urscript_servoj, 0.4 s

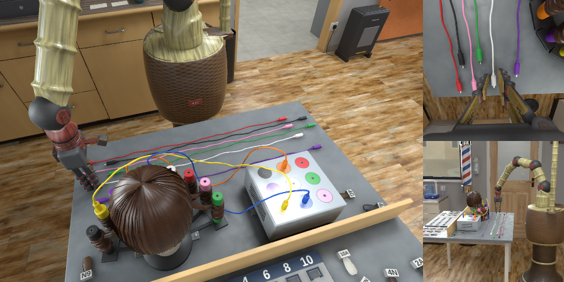R joints 37 30 39 73 -2 36 51, 529 -387 32, 0 -2 -100, 100 5 0, 22. Torso joints 231. Base. Camera 1037 -115 674, -66 14 -74, 23 97 -2
servoj([0.6541, 0.5282, 0.6862, 1.2706, -0.0281, 0.6368, 0.8882])
rq_move(213)
set_torso([0.231])
set_base([0.000, 0.000, 0.0000])

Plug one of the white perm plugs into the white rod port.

servoj([0.6537, 0.5413, 0.6919, 1.2655, -0.0290, 0.6191, 0.8892])
rq_move(255)
set_base([0.000, 0.000, -0.0002])
